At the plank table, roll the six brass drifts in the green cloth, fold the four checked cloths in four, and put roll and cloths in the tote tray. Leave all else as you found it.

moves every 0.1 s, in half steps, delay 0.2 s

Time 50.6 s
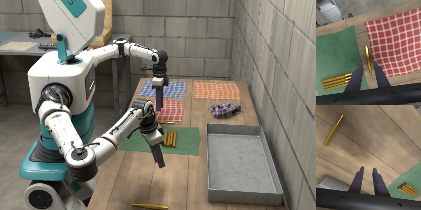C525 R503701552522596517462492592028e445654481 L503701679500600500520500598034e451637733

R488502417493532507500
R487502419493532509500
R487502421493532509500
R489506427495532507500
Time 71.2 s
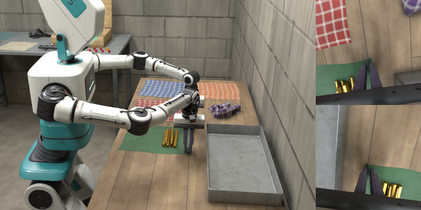C525 R534721608500600500400500509010e484654552 L540721661500600500600500491010e478645702

hold
R500502500
hold
hold
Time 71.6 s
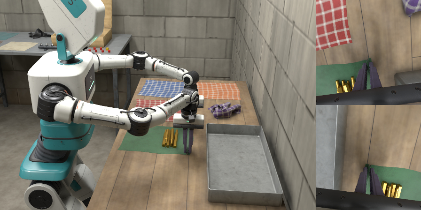C525 R534721608500600500400500510010e484655551 L539721661500600500600500491009e477645703

R496496500500498496500 L496494500500500496500
R494488501499498494500 L494488501499500494500
R494482501499500492500 L494482501499500492500
R492480501499500490500 L492480501499500490500
R490480501499500490500 L490480501499500490500
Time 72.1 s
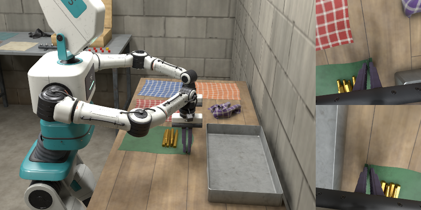C525 R533719608503600500400503509010e484655549 L538719661503600500600497491009e476645705

R490480501499500490500 L490480501499500490500
R488480499499502488500 L486480502499500488500e479486531
R484480500498500486500 L484480502498500486500e478484533
R482482502498500484500 L482482502498500484500
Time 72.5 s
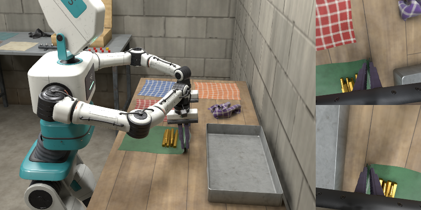C525 R531715608512599499401512509010e485654545 L536715662512599499599488491009e473643711

R480484502498500482500 L480484502498500482500
R480484502498500480500 L480484502498500480500
R476486501498500480500 L478486503498500480500
R476490501498500482500e498496486 L476490503498500480500
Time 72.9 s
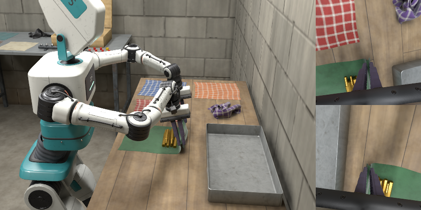C525 R527710608525597498404525509010e484654540 L532710662525597498596475491009e467641719

R476492503498500482500e499494490 L476492503498500482500
R476494503498500480500 L474496503498500482500
R476498503498500482500 L474500501500500482500
R476502501498500484500 L476500503500500482500
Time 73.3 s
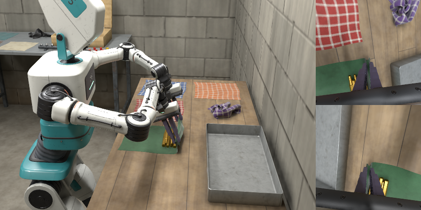C525 R522708609540592496409540508010e484653537 L527708663539592496591460491009e459641727

R478502501498500484500 L480502502498500482500
R478504503498500484500 L480504502498500484500
R480504502498500486500 L480504502498500486500
R482504500498500486500 L480504502499500488500
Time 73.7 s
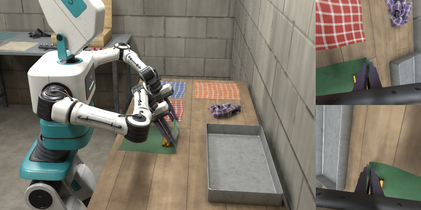C525 R517708609552586495415552508010e484654537 L522708663552585495585448492009e452642732

R482504500498500486500 L482504502499500488500
R482504502499500488500 L482506502501500488500
R482504502499500490500 L484504502501500488500
R484504500499500490500 L484504502499500490500
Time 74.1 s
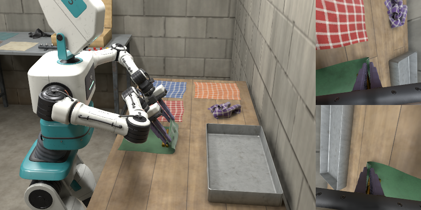C525 R513709610561579495421561507010e484656539 L518709663560580494579439493009e447644735

R486502502499500490500 L486504502499500490500
R492502501 L492502501
hold
hold
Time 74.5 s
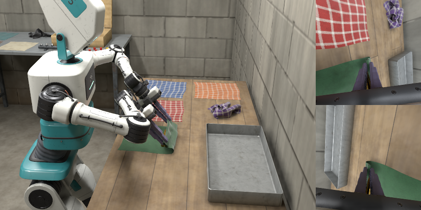C525 R509710610567574494426567507010e483657541 L514710664567574494574433493009e443646737

hold
hold
hold
R492500499500500498500 L492500501
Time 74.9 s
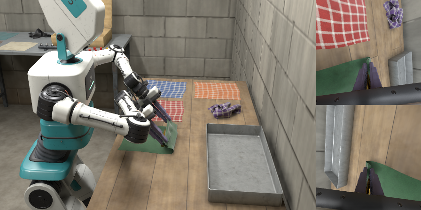C525 R509710610566575494426567507010e483658541 L514710664567574494574433493009e443647737

R486502500 L486500502500500498500
R482502502 L482502502
R482502502500500498500 L482504502500500498500
R482504502e503494510 L482504502
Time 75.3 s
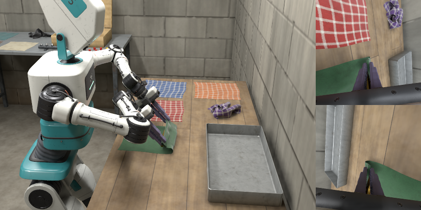C525 R507710610567574494426567507010e483658542 L512710664567574494574433493009e442647737

R482506502e505486511 L482506502
R484506502e503488512 L484508502
R486508500e501492510 L486510502
R486510500e501490512 L486510502
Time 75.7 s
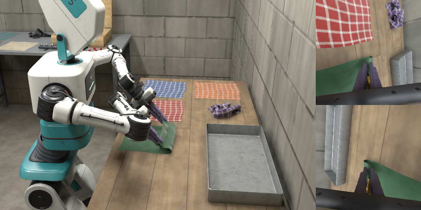C525 R504711611568573494427568507010e484657544 L509711664568573493573432493009e439648738

R488510501e503490508 L488510501
R492506501e501496506 L492506501
Re500500502
hold
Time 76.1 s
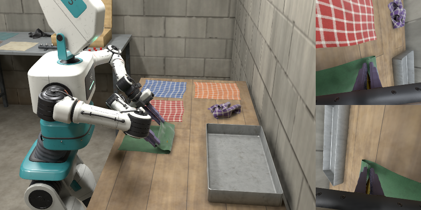C525 R501713611568573494427568506010e484655546 L506713664568573494573432493009e438648739

hold
hold
hold
R500500500500500500516 L500500500500500500517
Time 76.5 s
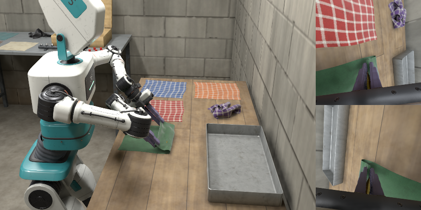C525 R501713611568573494427568506010e484655546 L506713664568573494573432493009e438648739

hold
hold
hold
hold
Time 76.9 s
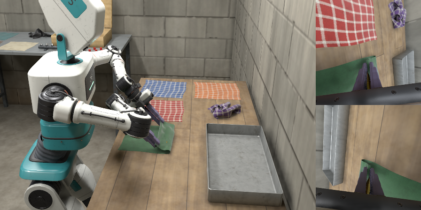C525 R501713611568573494427568507012e484655546 L506713664568573494573432493009e438648739

hold
hold
hold
hold
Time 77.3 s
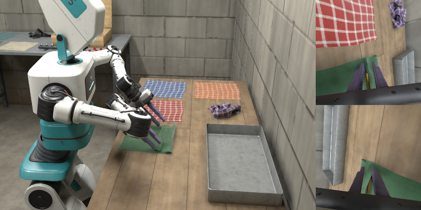C525 R501713611568573494427568506026e484655546 L506713664568573494573432493026e438648739

hold
R490494501501500510500e504480498 L490494501501500510500
R478486501502500520500e507462493 L480486502502500520500
R472480501503500522500e507458493 L472480503503500522500
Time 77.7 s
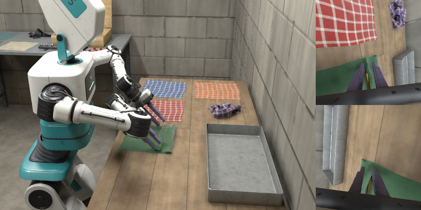C525 R500713611567574494426567506026e484655546 L505713664567574494574433493026e438648739

R470482503501500524500e506458497 L468482504503500524500
R468484504501500526500e505454493 L468484502501500526500
R466486504503500526500e503460492 L466488502501500526500
R464488502503500524500e501478492 L464488504503500524500
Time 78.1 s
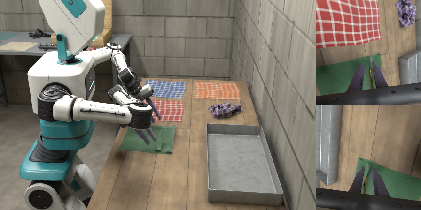C525 R494709611553585495416553507026e486646545 L499709665553585495584447492026e439644739

R464490502501500524500 L464490502503500524500
R464492504501502526500 L462492502503500526500
R462494504503502526500 L460492505503500526500
R458496505503500524500 L458496505501500524500
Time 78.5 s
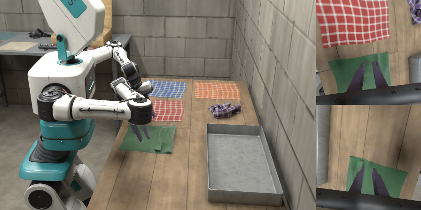C525 R486707612536593497407536508026e486641543 L491707666536593497593464491026e440641739

R455500507503498524500 L456502505501500524500e504488498
R453508510501500524500 L455508509503500524500
R453514510501500522500 L453514510503500522500
R455516509502500518500 L457516509502500520500
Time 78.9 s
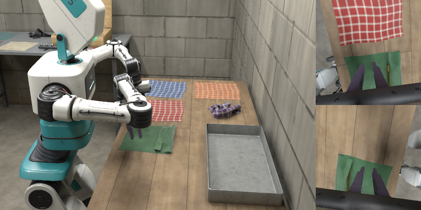C525 R477706613518598499402518509026e486643542 L482706667518598498598482491026e441639738

R461516509502500516500 L463516508502500516500
R467514508502500514500 L469514508502500514500
R473512507501500512500 L473512507501500512500
R484508504 L484506504
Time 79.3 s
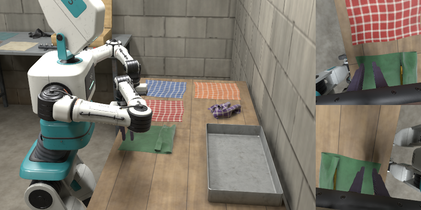C525 R467710615504600500401504509026e486648544 L473710669504600500599496490026e441639738

hold
R500500500 L500500500
hold
R500502500500500500509 L500502500500500502509
R498512500 L498514500
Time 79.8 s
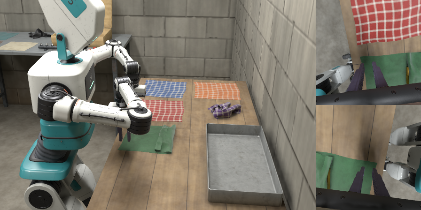C525 R464711616500600500400500509026e485650544 L470711670501600500600499490026e440640739

R496524500 L498526500
R494530501 L496530502
R496530500 L496528500
R496526500 L496526500
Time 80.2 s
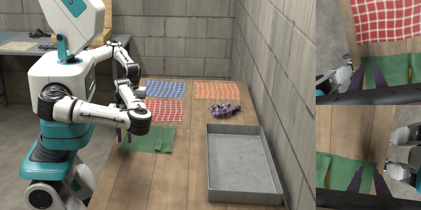C525 R464714616500600500400500509035e485652544 L470714670500600500600500490026e440641739

R496522500 L498522500
R496516500 L498516500
R498512500 L498512500
hold
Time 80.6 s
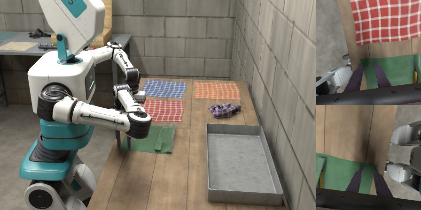C525 R463720616500600500400500509035e484655544 L469720670500600500600500490035e440643739

hold
R502504500500500500497 L502504500500500500497
R504504500 L504504500
R506504499 L506504501
R508504499500500500508 L506504501500500500508
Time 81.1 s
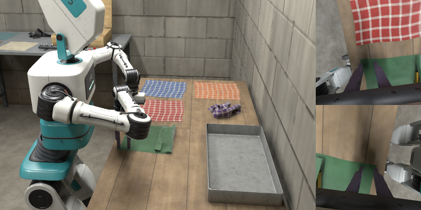C525 R463721616500600500400500509035e484655544 L469721670500600500600500490035e440643739

R508504499 L506504499500500500497
R508504499500500500497 L508504499
R508504499 L508504499
R508504499 L506502501500500500497
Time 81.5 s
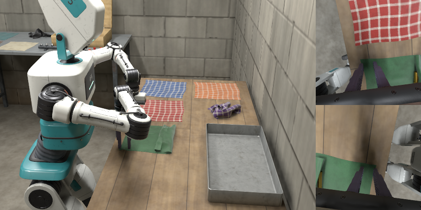C525 R464721616500600500400500509033e484655544 L470721670500600500600500490033e440643738

R508504499 L506502501
R508504497 L506502501500500500497
R506504497500500500497 L506502499
L504502500500500500497
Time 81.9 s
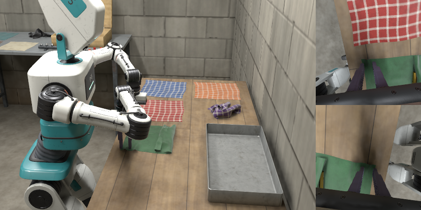C525 R465721616500600500400500509029e484655544 L471721670500600500600500490024e441643738

R502504500500502500497
L500502500500498500497
R502504498500500500497
L500502500500500500497
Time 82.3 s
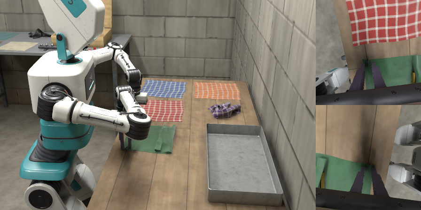C525 R465721616500600500400500509023e484655543 L471721670500600500600500490021e441643738

R500504498498500500497
L500502502500500500497
R500504498500500500497
L500502500500500500497
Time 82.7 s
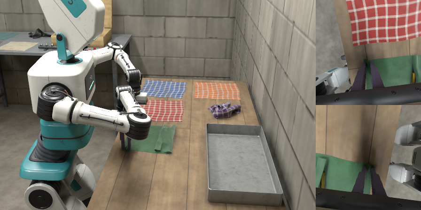C525 R465721616500600500400500509017e484655543 L471721670500600500600500491012e441643738

R500504498498500502497
L500502500500500500497
R498504500500500500497
L498504502500500502497
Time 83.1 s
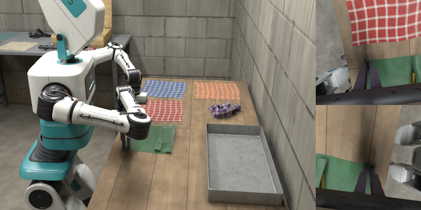C525 R466721616500600500400500509012e484655543 L472721670500600500600500491003e441643738

R500504498498500500497
hold
L498504502500500500508
hold
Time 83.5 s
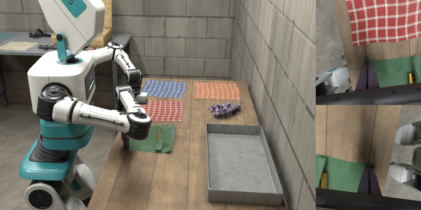C525 R466721616500600500400500510002e484655544 L472721670500600500600500491002e441643738

hold
hold
R500504498500500500497 L500502502502500502504
R500502498
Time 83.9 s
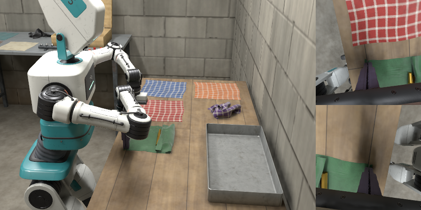C525 R466721616500600500400500510002e484655544 L472721670500600499600500491002e441643738

R502502498 L502502500500500500500
R502502498498500502504
hold
R502502498500500500500
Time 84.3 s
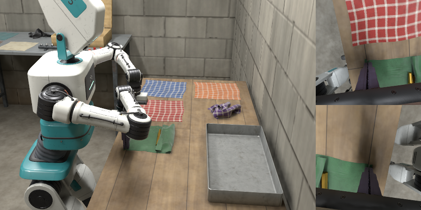C525 R466721616500600500400500509002e484655543 L472721670500600500600500490002e441643738

hold
hold
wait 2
R502494500 L502494502
R506484499 L506484501
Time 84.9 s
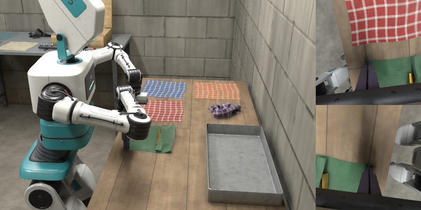C525 R466721616500600501400500510002e484655543 L472721670500600500600500490002e441643738

R508478499 L506476499
R508474497 L506472499
R512468499 L510468499
R514462500 L512464499
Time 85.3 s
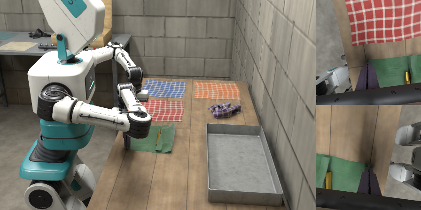C525 R467717616500600500400500510002e485654543 L473717670500600500600500491002e442643738

R518458498 L516460498e512478497
R522456497 L520456498
R524456497 L524456497
R526458497 L526458497
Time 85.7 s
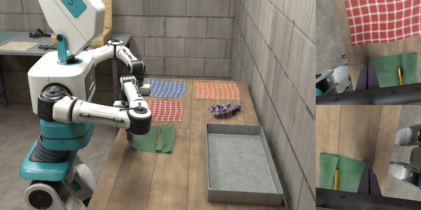C525 R471708616500600500400500509002e485649542 L476708669500600500600500491002e443639737

R528460499 L528460499
R532460496 L530460499
R534464496e501470494 L534462496
R536466498e501458494 L536466496
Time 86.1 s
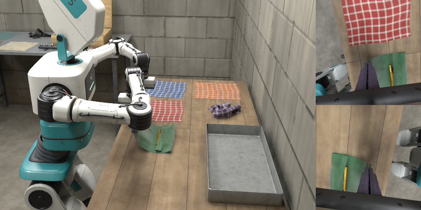C525 R477699615500600500400500509002e486644542 L482699669500600500600500490002e446636736

R538470498 L538470498
R538472498e499468492 L538474498
R538476496e498472496 L538478498
R536482496 L536482498
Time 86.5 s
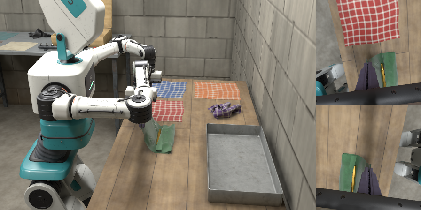C525 R485692615500600500400500509002e486637540 L490691668500600500600500490002e451633733

R532486496 L532484498
R528486497 L528486499e515484488
R524490497 L524490499
R522492497 L522492499
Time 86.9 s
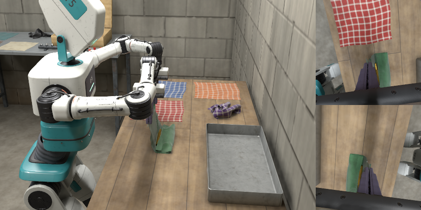C525 R492688614500600500400500510002e486633540 L497687667500600500600500490002e456632729

R520492498 L520494500
R516490498 L516492498
R508494499 L510494499
hold
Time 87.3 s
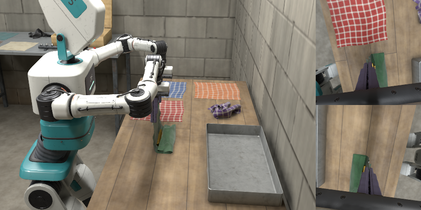C525 R497686613500600500400500510002e486631540 L502686667500600500600500490002e458630727

hold
hold
hold
R508502499 L508502501
